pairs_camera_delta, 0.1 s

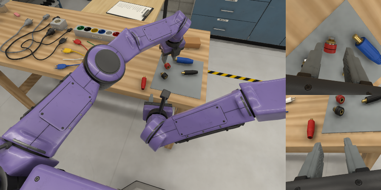R 59 15 620, 10 -44 89, 99 8 -7, 39. L 123 -176 752, 1 33 94, 93 -35 12, 40. Camera 575, 0 -58 -81

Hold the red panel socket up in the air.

R: position x=+0 y=+0 z=+0 | L: position x=+0 y=+0 z=+0 rotation rx=+0.1 ry=+0.0 rz=-0.1
